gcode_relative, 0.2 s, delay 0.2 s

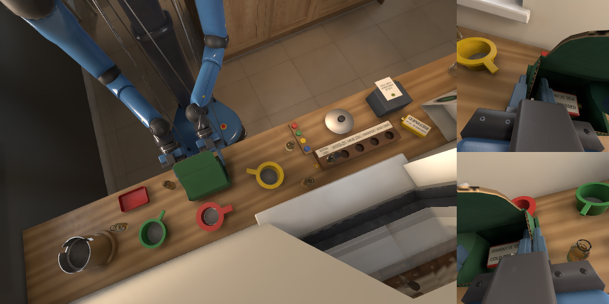R 521 -120 917, 89 -1 -45, -3 -100 -3, 7. L 519 40 916, 89 3 -45, 6 -100 4, 25. Base. Camera 747 79 1741, -30 2 -95, 37 92 -10

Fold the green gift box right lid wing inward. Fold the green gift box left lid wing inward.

T1 G91 G1 X0.0 Y0.0 Z0.0 A0.0 B0.0 C0.0 S0.0
T2 G91 G1 X-7.4 Y0.1 Z3.1 A0.0 B0.0 C0.0 S31.5
